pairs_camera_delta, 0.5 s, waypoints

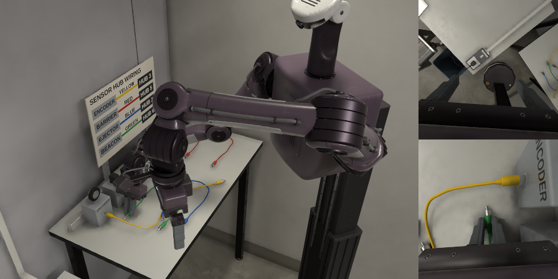R -308 279 1587, -15 95 28, -89 -25 38, 13. L -80 178 880, 0 82 57, -32 -54 78, 110. Base. Camera 1146, 0 -82 -57

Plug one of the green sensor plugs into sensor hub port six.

R: position x=+0 y=+1 z=-2 rotation rx=+0.0 ry=+0.6 rz=+0.7 grip=-13 | L: position x=+0 y=+1 z=-1
